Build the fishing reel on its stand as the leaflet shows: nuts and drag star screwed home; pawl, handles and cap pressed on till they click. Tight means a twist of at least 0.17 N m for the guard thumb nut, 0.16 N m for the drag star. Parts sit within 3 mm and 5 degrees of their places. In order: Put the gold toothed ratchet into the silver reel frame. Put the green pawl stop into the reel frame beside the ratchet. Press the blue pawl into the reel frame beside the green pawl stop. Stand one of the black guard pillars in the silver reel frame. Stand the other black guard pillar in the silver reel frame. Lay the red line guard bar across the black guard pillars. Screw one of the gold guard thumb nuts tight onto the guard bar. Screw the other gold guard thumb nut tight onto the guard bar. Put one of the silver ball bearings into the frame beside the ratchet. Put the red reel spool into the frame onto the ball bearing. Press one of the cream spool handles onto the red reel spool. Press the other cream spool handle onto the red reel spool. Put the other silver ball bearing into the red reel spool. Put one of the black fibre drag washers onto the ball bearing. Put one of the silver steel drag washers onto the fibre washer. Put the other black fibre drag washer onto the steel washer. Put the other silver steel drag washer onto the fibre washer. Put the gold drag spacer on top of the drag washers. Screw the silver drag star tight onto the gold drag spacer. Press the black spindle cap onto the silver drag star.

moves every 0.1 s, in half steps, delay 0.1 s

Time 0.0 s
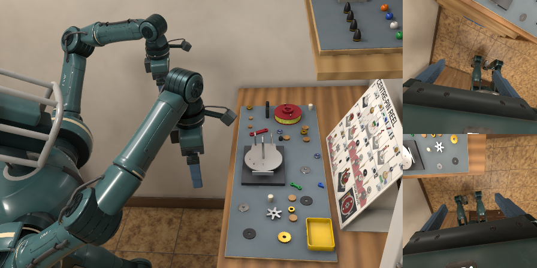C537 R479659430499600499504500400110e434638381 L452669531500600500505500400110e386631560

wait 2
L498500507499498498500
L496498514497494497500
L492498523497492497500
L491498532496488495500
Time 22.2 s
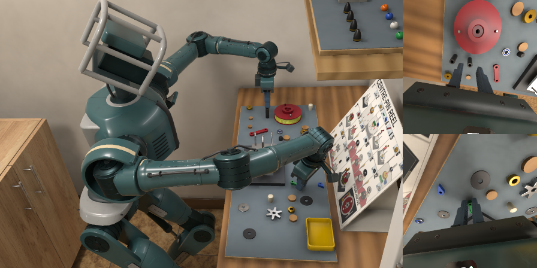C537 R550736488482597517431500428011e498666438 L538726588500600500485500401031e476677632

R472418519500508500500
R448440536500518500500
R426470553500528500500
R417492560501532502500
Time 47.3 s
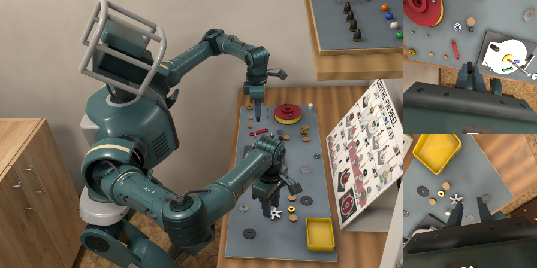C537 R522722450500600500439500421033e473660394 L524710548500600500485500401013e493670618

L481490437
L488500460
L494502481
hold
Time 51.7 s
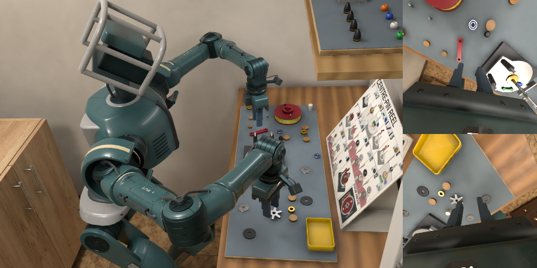C537 R522722450500600500439500421033e473660394 L525726558500600500526500403030e486676625

L507536529502484499500
L503520512
L501506504500498500500
hold
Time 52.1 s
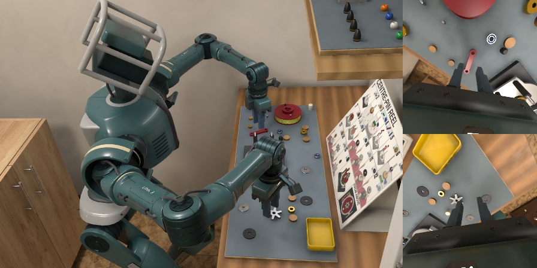C537 R522722450500600500439500421033e473660394 L526733564500600500536500407030e484677627

hold
hold
hold
L500514500500510500500
L500530500499518498500
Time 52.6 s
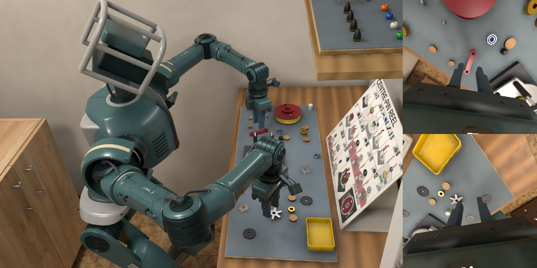C537 R522722450500600500439500421033e473660394 L526733564500600500535500406030e483678627

L500540500500512500500
L500538500500504500500
L500526500500500500500
L500512500500498500477
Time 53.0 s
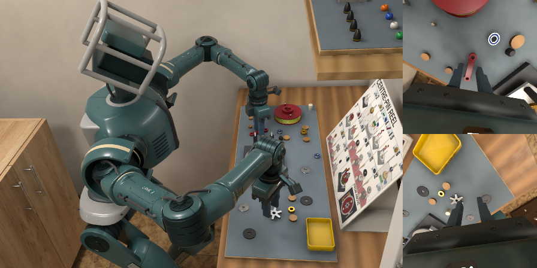C537 R522722450500600500439500421033e473660394 L526741564500600500528500404030e483680627

hold
L500500500500502500500
hold
hold
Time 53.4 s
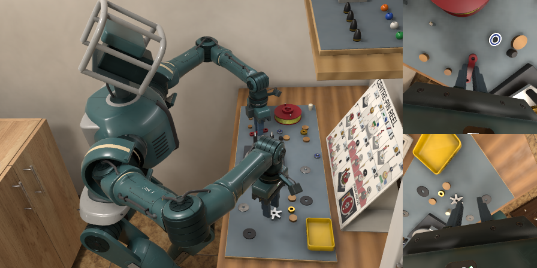C537 R522722450500600500439500421033e473660394 L526742564500600500528500404013e484681627

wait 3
L499476496
L499450490500502500500
L501434466500514500500
Re500500500 L502430441500526500500e542472465
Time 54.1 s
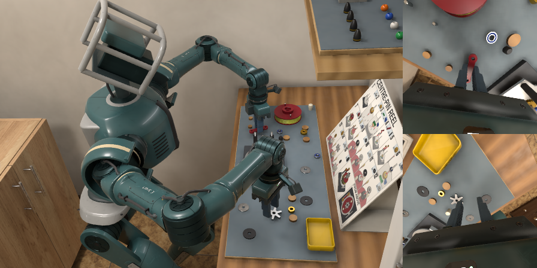C537 R522722450500600500439500421033e473660394 L526736563500600500527500404013e484679626

L503432426500532500500e552466451
L504434420500536500500e555472444
L503436418500536500500e553472439
L502444422500532500500
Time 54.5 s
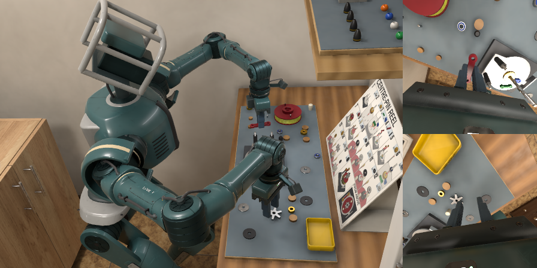C537 R522722450500600500439499421033e473660394 L527719546500600500501500400013e498671613

L502474443500524500500
L503504466498514501500
L500512485498506501500
hold
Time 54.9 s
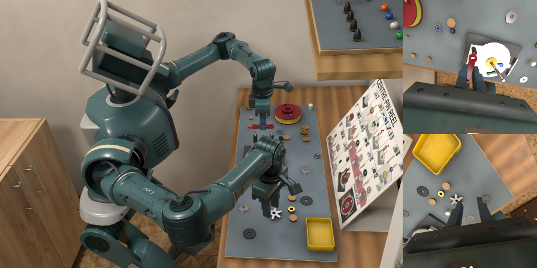C537 R522722450500600500439500421033e473660394 L527715535500600500485500401013e503670606

hold
hold
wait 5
L502502499
L502508499
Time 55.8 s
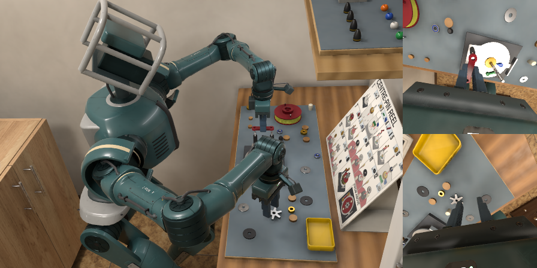C537 R522722450500600500439500421033e473660394 L527716535500600500485500401013e502670606

L502512499
L500510500
L500510500
L500512500
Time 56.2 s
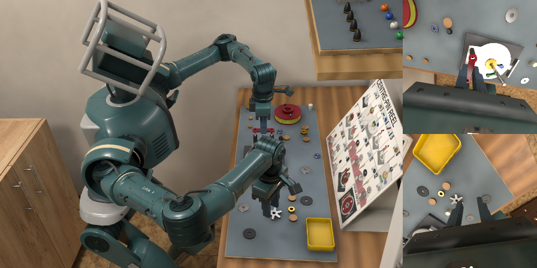C537 R522722450500600500439500421033e473660394 L527718535500600500485500401013e503671606

L500512500
L500512500
L500512500
L500510500
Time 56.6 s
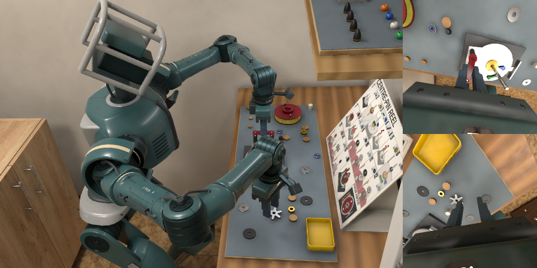C537 R522722450500600500439500421033e473660394 L527721535500600500485500401013e503672606

L500508500
hold
L500502500
hold
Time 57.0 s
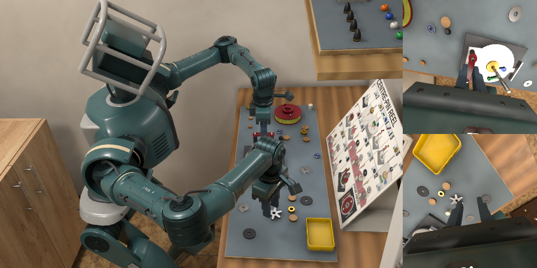C537 R522722450500600500439500421033e473660394 L527722535500600500485500401013e503673606

hold
L500500500500500500515
L500500500500500500509
hold
hold
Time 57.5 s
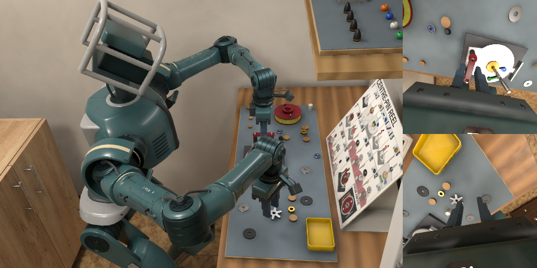C537 R522722450500600500439500421033e473660394 L527722535500600500485500401022e503673606

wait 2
L500484500
L501468502500498500500
L510462505500492500500
L524466512500480500519
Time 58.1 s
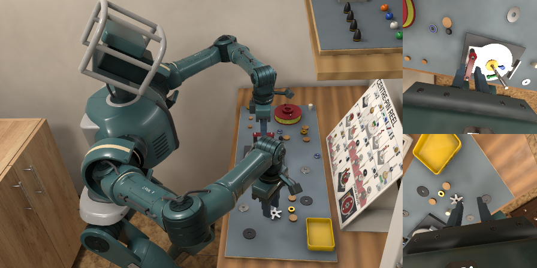C537 R522722450500600500439500421033e473660394 L528717535500600500486500401022e503671606

L552486529500454500500
L577506544500430500500
L587518549500420500500e499502502
L590518551500418500500e501498498
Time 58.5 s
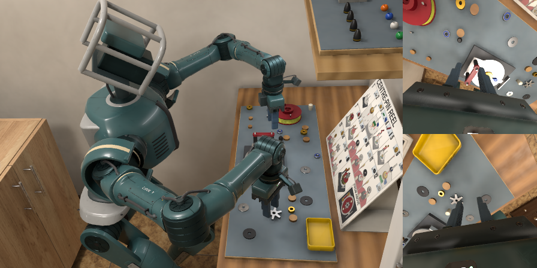C537 R522722450500600500439500421033e473660394 L541716542499600500527500404041e502671607

L592518550502420499500
L589522547502422499500
L574538541500432500500
L560554533499446498500
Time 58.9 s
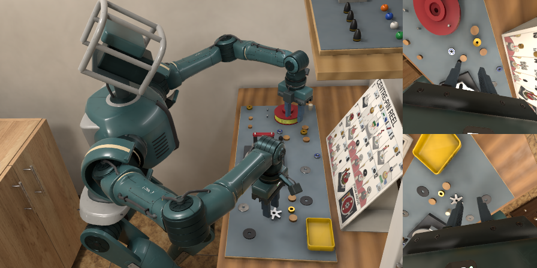C537 R522722450500600500439500421033e473660394 L558719552499600500572501431041e504671604

L535558519501470498500
L512552507501490498500
L502532499
L500510500500500500500
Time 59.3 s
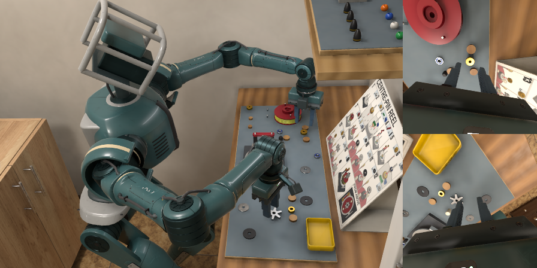C537 R522722450500600500439500421033e473660394 L566732556500600500588500452041e505677602

hold
hold
hold
L500518500
L501534502
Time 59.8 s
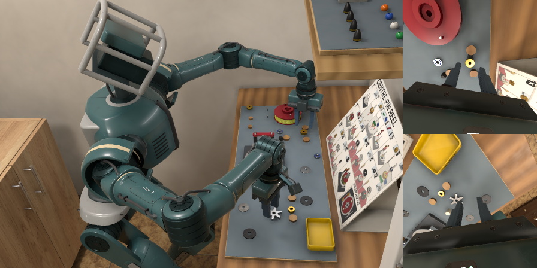C537 R522722450500600500439500421033e473660394 L566732556500600500588500452041e506678602

L501540502e500510500
L500534500
L500522500
L500510500500498500475
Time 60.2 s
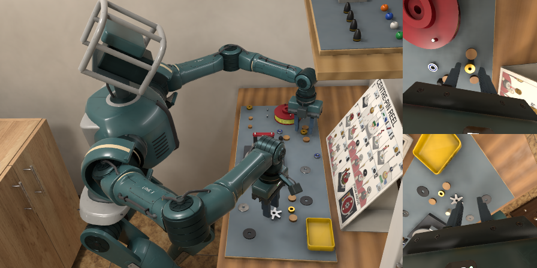C537 R522722450500600500439500421033e473660394 L566740556500600500588500452041e506680602

L500502500
L500500500500502500500
hold
hold
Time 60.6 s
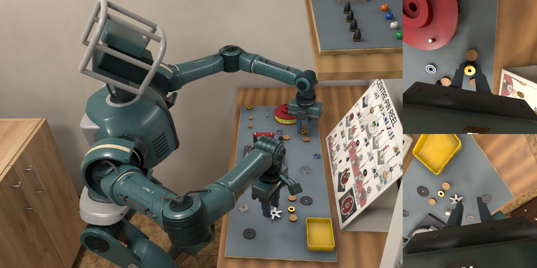C537 R522722450500600500439500421033e473660394 L566741557500600500588500452024e506680602

L495478497500498500500
L487458491500494500500
L468446476500484500490
L447446461500474500500
